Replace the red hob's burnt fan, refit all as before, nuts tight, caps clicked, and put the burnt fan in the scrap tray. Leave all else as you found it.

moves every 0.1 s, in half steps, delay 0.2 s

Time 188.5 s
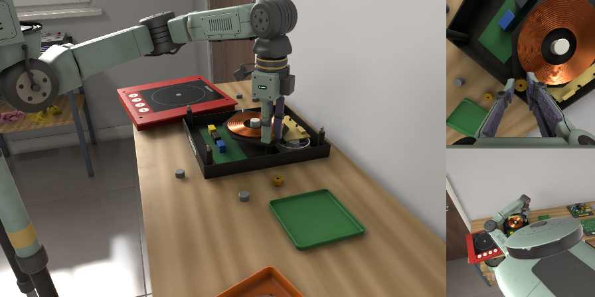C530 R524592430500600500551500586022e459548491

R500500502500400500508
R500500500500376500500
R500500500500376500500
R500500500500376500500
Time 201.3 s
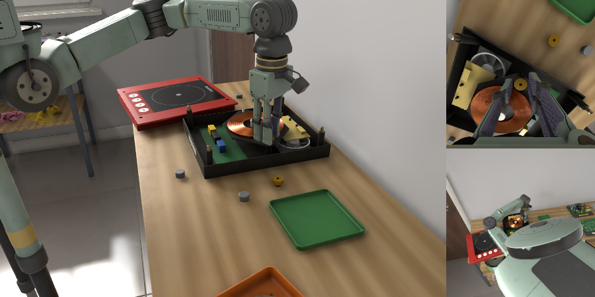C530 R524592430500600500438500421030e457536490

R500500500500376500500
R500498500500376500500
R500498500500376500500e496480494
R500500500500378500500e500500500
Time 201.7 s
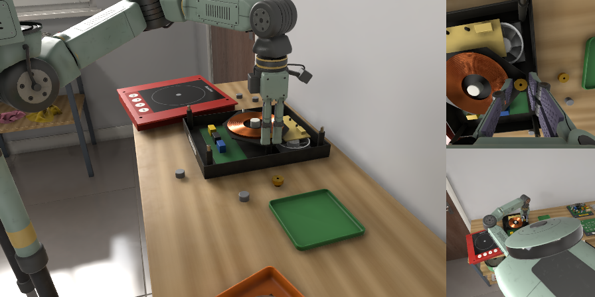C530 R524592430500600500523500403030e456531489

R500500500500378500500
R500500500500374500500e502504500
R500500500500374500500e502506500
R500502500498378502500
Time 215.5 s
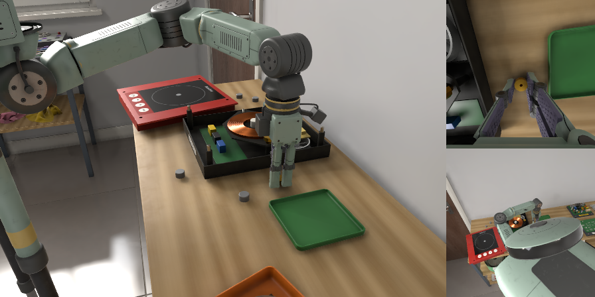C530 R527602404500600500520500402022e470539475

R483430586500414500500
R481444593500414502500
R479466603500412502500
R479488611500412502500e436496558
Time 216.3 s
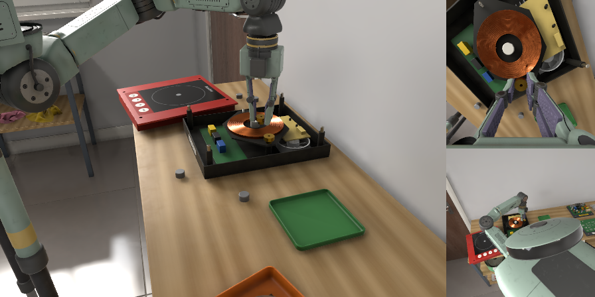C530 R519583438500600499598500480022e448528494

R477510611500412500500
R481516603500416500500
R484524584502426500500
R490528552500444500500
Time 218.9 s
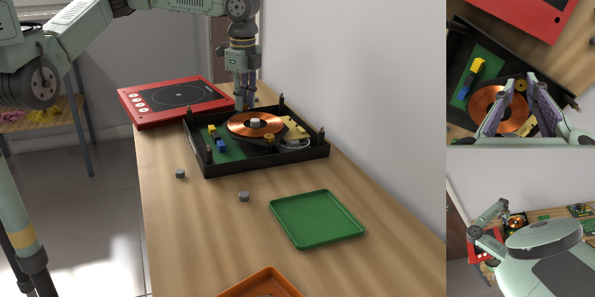C530 R512592474500600500565500576022e427526506

R500502500500624500500
R500502500500626500500
R500502500500626500500
R500502498500624500500
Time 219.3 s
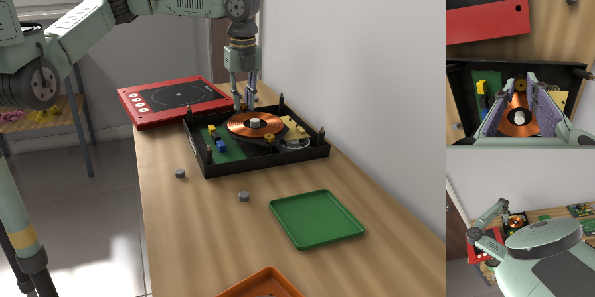C530 R512592474500600500598500519022e427531507

R500502498500626500500
R500502498500624500500
R500502498500624500500
R500502498500628500500e506528504
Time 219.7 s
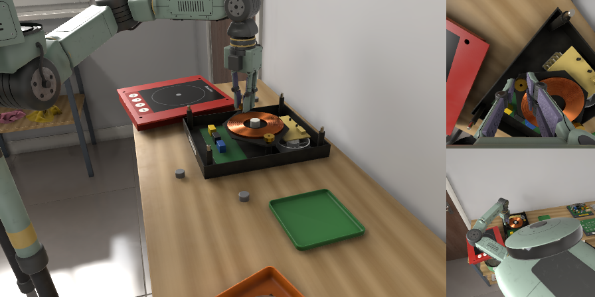C530 R512592475500600500577500436022e428536509

R498502498500628500500
R498502498500628500500
R498502498500624502500
R498502498500626502500
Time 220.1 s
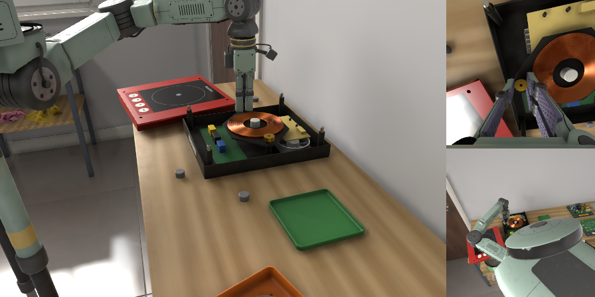C530 R512592475500600500498500400022e429541510

R498502498500624500500
R498502498500626500500
R498502498500624502500
R498502498500624502500e502492498
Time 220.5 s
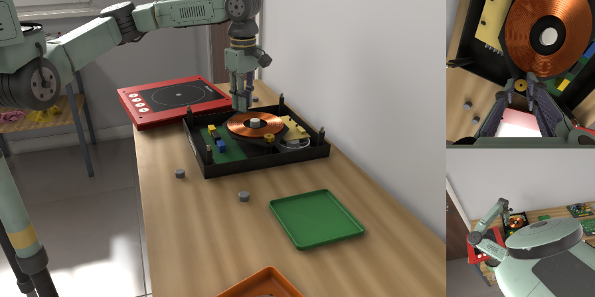C530 R512592475500600500420500439022e430545510

R496502498500624500500
R496502498500626500500
R496502500500628502500
R498502500500624502500e502506500
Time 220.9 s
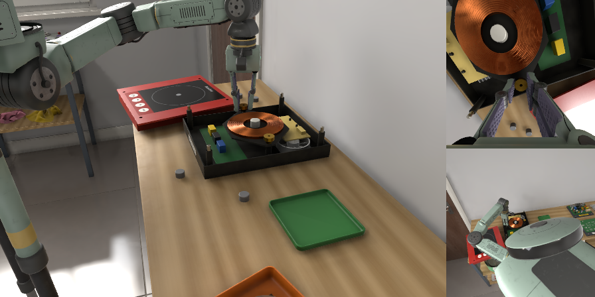C530 R512592474500600500403500524022e430545510

R498502500500626500500e494484500
R498502500500624500500
R498502500502626500500
R498502500500618502500
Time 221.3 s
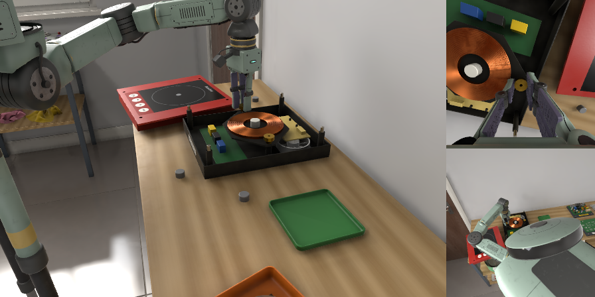C530 R512592474500600500457500590022e430545510

R498502500500576502500
R498502500500528500500
hold
hold
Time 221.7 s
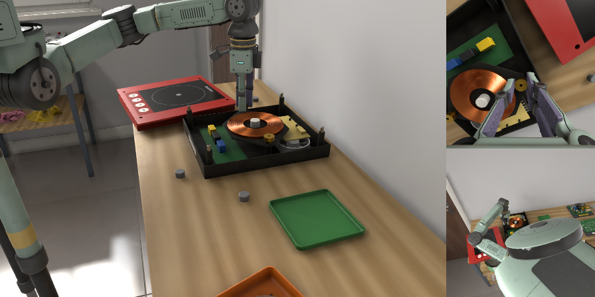C530 R512592474500600500522500597022e430547510

R500500500500500500500
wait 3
R500500500500450500510
R500500500500400502508
R500500500500378502500
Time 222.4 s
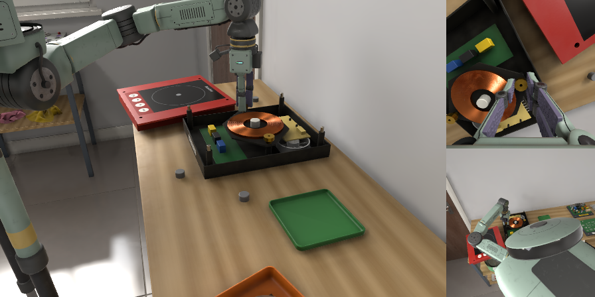C530 R512592474500600500520500598022e430547510

R498500500502376500500
R498500500502378500500
R498500500500376500500
R500500500500374500500
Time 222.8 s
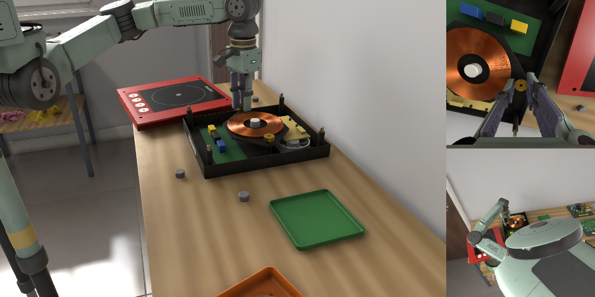C530 R512592474500600500439500579022e430543510

R500500500500374500500
R500500500500374500500
R500500502500376500500
R500498500500376500500
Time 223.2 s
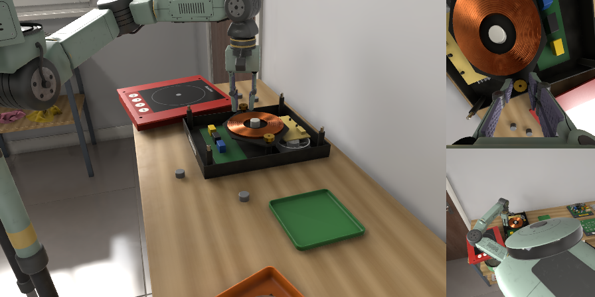C530 R512592474500600500400500502030e429539509

R500500500500374500500
R500500500500376500500
R500500500500374500500
R500498500500376500500
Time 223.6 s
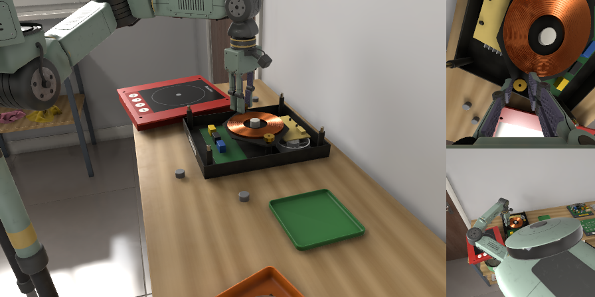C530 R512592474500600500427500431030e428533508

R500498500500376500500e498492498
R500500500500376500500e500504502
R500502500500376500500
R500500500502378500500e500504502
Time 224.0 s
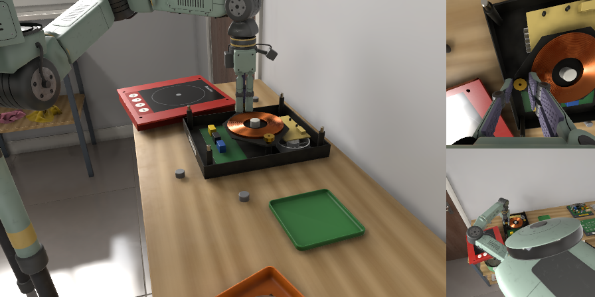C530 R512592474500600500520500402030e428528506

R500498500502378500500
R500500500500376500500e502504500
R500500500500374500500e500506502
R500500500500376500500
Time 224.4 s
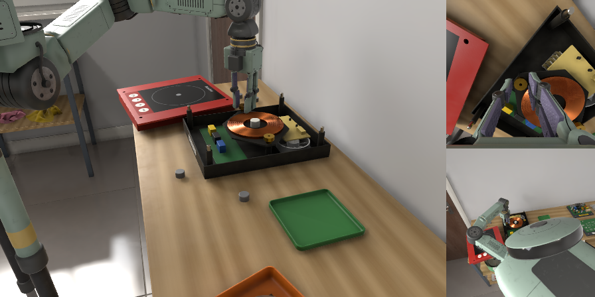C530 R512592474500600500589501454030e428529507

R500500500500376500500
R500498500500378500500
R500500500500392500485e496474490
R500500500500474500500
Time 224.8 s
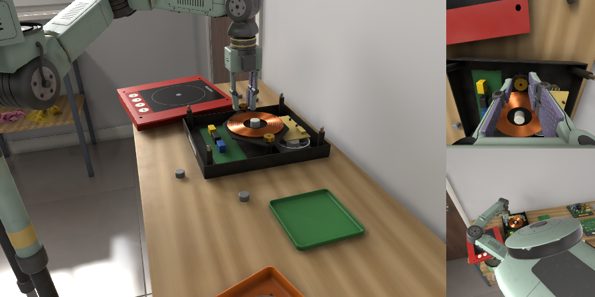C530 R512592474500600500592500540030e427527506

R500500500500566500500
R500500500500614500500
R500500500500624500500
R500500500500624500500
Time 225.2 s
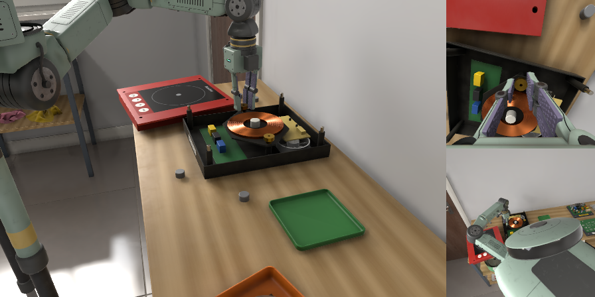C530 R512592474500600500592500540023e427525505

R500500500500626500490
R500500500500626500500e504536510
R500500498498624500500
R500500498498626500500
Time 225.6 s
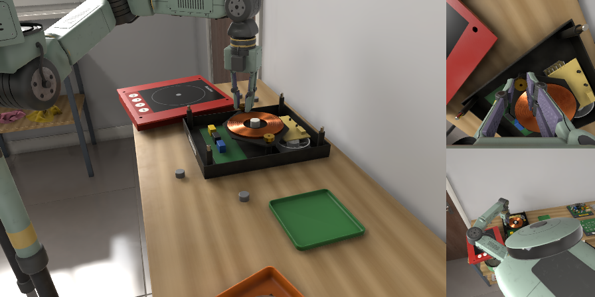C530 R512592474500600501589500454022e428531507

R500500498500624500500
R500500498500622500500
R500500498498624502500
R498500498500622502500
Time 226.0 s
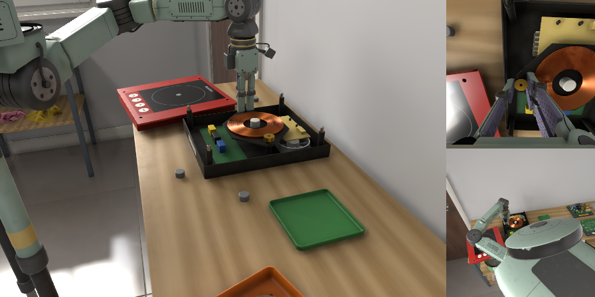C530 R512592475500600501519501402022e429538509

R498500498500624500500
R498500498498626500500
R498500498500626502500
R498500498500626502500
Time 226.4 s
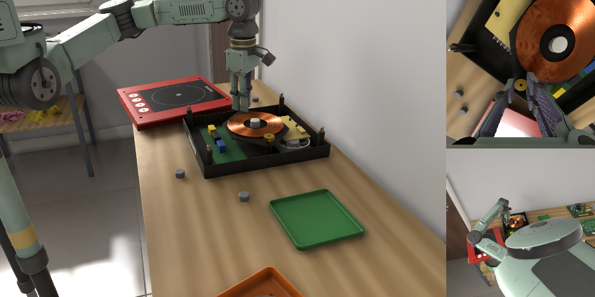C530 R512592475500600500436501423022e429542509

R498500498500626502500
R498500498500624502500
R498500498500624502500e498494500
R498500500500622502500
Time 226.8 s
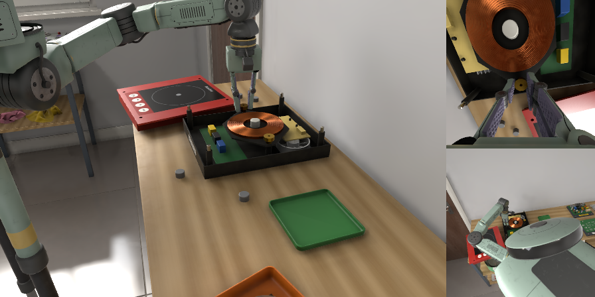C530 R512592474500600501400500503022e430545510

R498500500500624502500
R498500500500626502500
R498500500500626502500
R498500500500626502500
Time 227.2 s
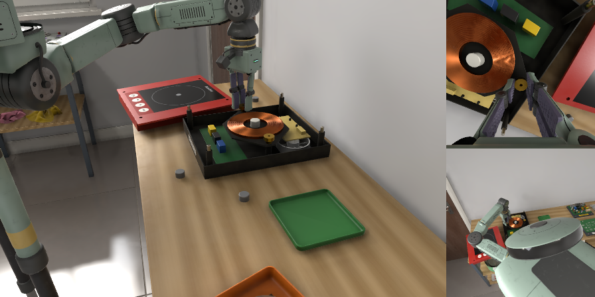C530 R512592474501600500439500579022e430546510

R498500500500616502500
R498500500500574500500
hold
hold
